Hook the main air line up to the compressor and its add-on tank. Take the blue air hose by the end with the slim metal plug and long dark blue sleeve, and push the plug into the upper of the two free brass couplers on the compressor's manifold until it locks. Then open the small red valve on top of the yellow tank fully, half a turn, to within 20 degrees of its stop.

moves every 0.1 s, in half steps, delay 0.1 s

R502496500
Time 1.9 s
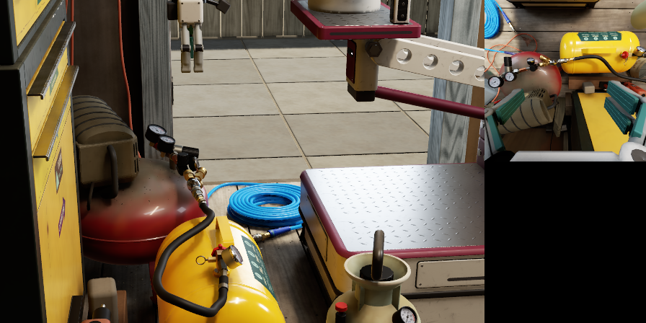C520 R470600677499600500511500401120e490453684

R503500512500498500500
R503506530500494500494
R503514553500488500500
R503520571500484500494
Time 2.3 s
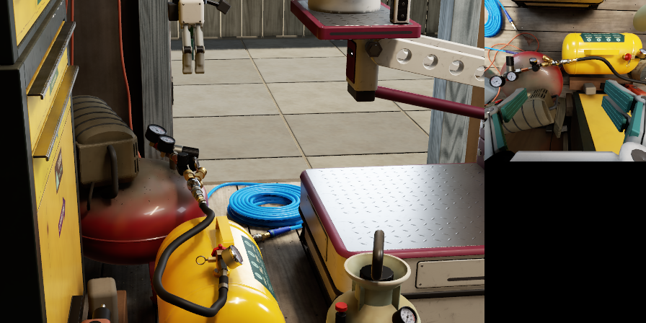C520 R471602683499600500516500401114e488454688

R504524583500482500500
R505528593498480502495
R505528595498478502500
R505528595500478500495
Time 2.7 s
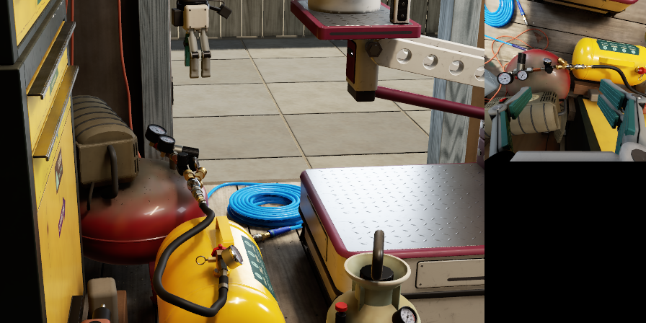C520 R472608701499600500529500404103e483458699

R505528597502478500500
R505528597500478500495
R505528595500478500500
R505528595500480502495
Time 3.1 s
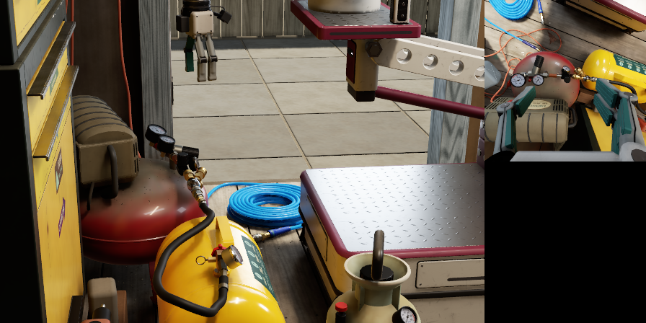C520 R473615722500600499545500411094e478465717

R503528595500480502500
R505528595502478500495
R505528597502478500500
R503528595500480502495
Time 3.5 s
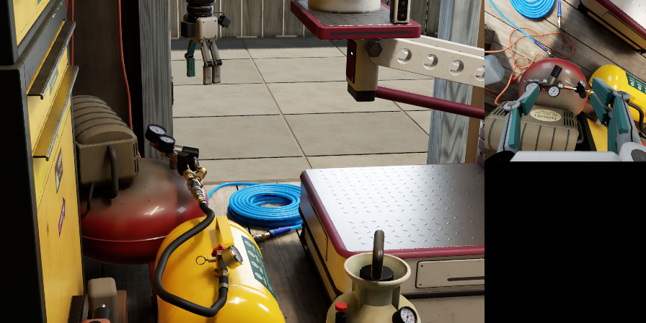C520 R474622743500600500559500420084e479472736

R505528595500480502500
R505528595500478502494
R503530597500478502500
R503532597502478500494
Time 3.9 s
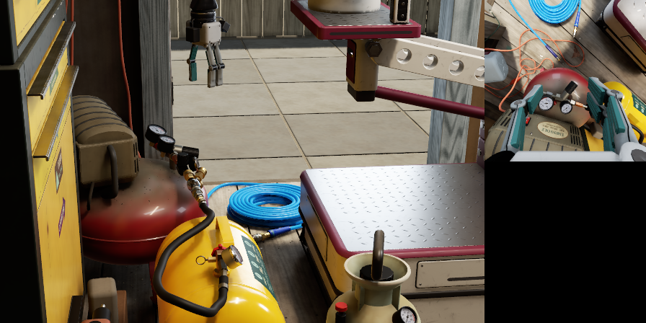C520 R475629765500600499572500430073e487480759

R500544586502476500500
R497558572500472502494
R493576552500470502500
R489588531502470502494
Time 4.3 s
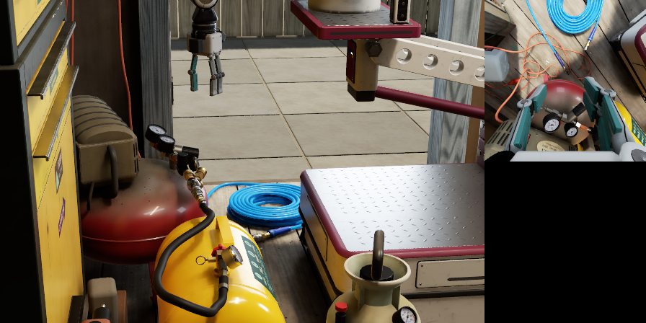C520 R475641783500600499584499446061e501494779

R486596517502470502500
R487596511502470502495
R487596507502470502500e501606510
R485596507502472502494e504610504
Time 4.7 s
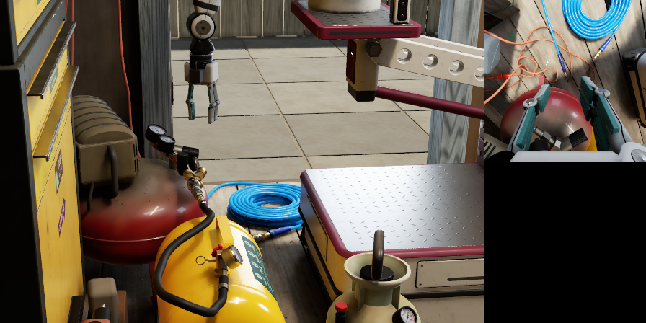C520 R472666787500600499595499470050e502522785

R485598509502470502500
R485596509502470502496
R487586507502474502500
R489572505502478502500
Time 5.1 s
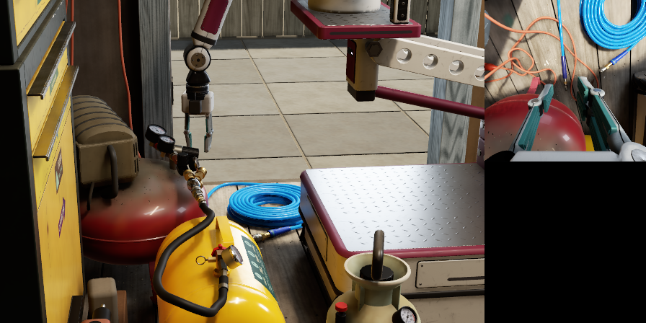C520 R469687789500600499600500491040e506546785

R492546503502484500500
R496516500
hold
hold
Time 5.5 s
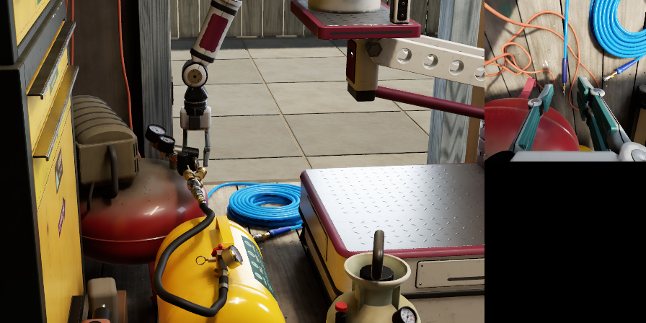C520 R468694790501600500600499498040e506554783

R500496498500500502500
hold
R500498500
R498504500e490506495
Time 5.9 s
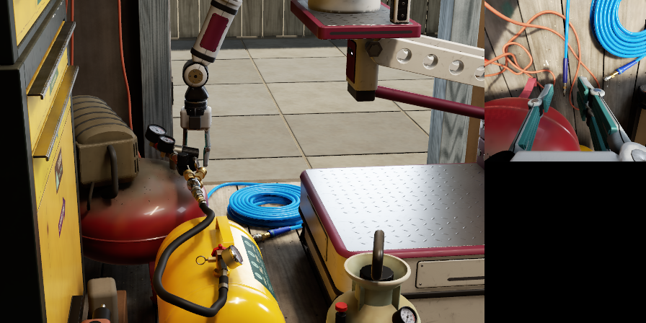C520 R468694790500600500600500498040e506554783

R498516500e481514492
R500528500e479524492
R500540500e481538492
R500544498e485542493
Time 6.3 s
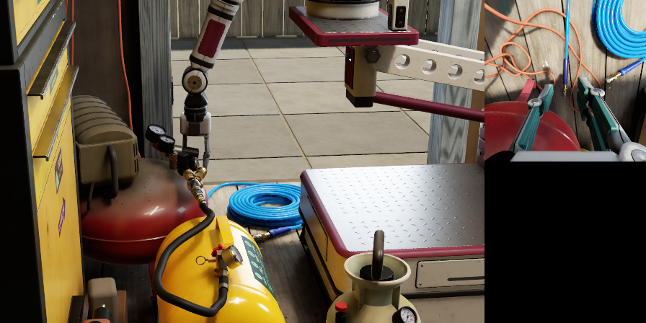C520 R467701790500600500600500498040e502559781

R502538498e486538497
R500536502e488536497
R500534500e490536499
R502534498e490534499
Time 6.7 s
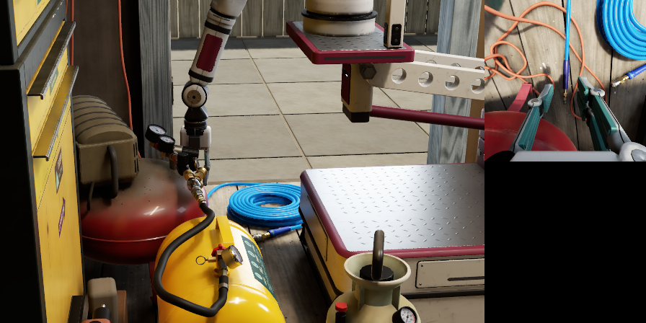C520 R467709790500600500600500498040e500566780

R502538500e492538497
R500536498e492540497
R500532500e494536499
R502532500e494536499
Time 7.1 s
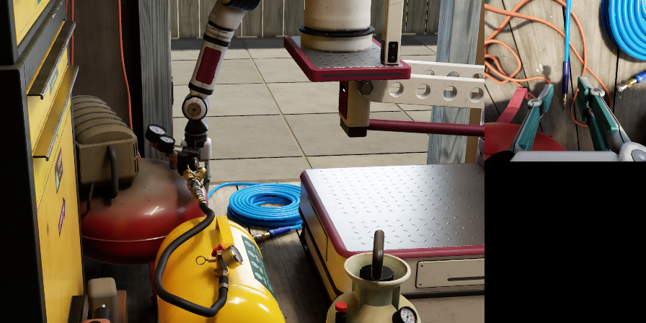C520 R467719790500600500600500498040e498576780

R502532500e494536499
R500534500e494538497
R500534500e496538498
R500530500e496534500
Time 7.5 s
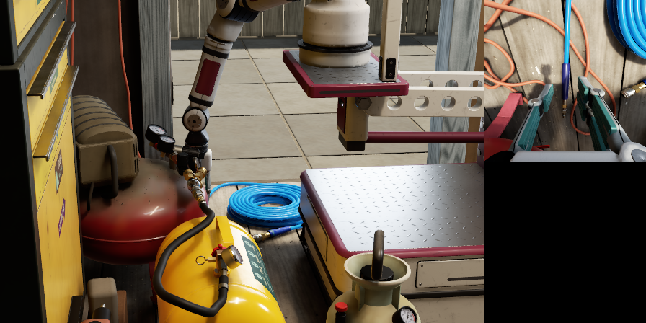C520 R468726790500600500600500498040e497582780

R502524500e494526501
R502514500e492516499
hold
hold
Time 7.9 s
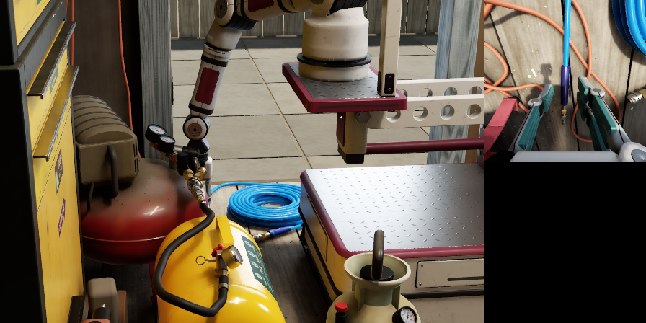C520 R468731790500600500600500498040e496587780

R498508496500502500500
R499524490500502500497
R502538484500502500500
R499546486502504500500
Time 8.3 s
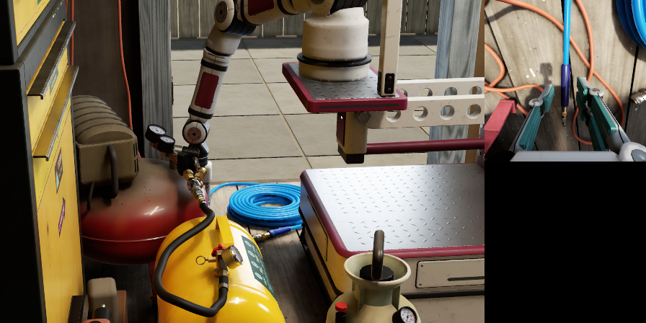C520 R468735789500600500600500497037e496590779

R501544490
R500534496500502500500
R500524500
R500518500
